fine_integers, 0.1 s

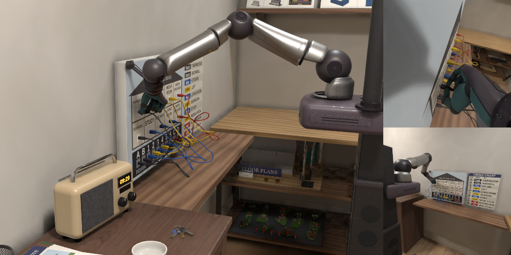R 701 141 290, 45 -4 -89, -8 -100 1, 0, tips 17 35 106, 19 55 108, 7 45 62, -10 43 55, -22 42 50. Base. Camera 32 1565 624, 31 -92 -24, -95 -32 1
70051,14127,28983,30277,-1198,7190,30,1703,3461,10601,1861,5509,10826,667,4473,6235,-1029,4345,5537,-2226,4187,5033,0,0,0

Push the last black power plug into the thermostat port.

70650,14046,29103,30219,-1203,7472,0,2015,5130,9511,2364,3594,9424,669,4471,6244,-1064,4296,5507,-2170,4231,4977,0,-4,-1
